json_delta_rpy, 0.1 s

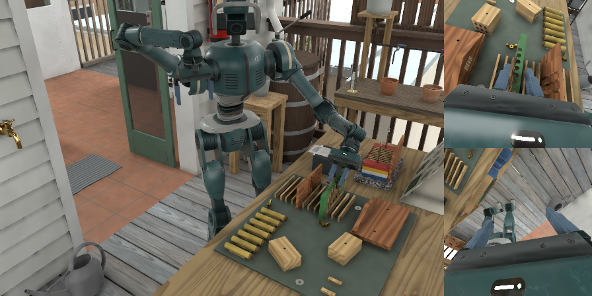R 351 -300 400, 0 0 -100, 0 -100 0, 110. L 652 120 112, 42 -67 -62, -85 -53 0, 32. Base. Camera 1640 -691 920, -82 31 -47, 37 93 -3

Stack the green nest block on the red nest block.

{"left": {"position": {"x": 0.1, "y": -0.2, "z": -0.9}}}
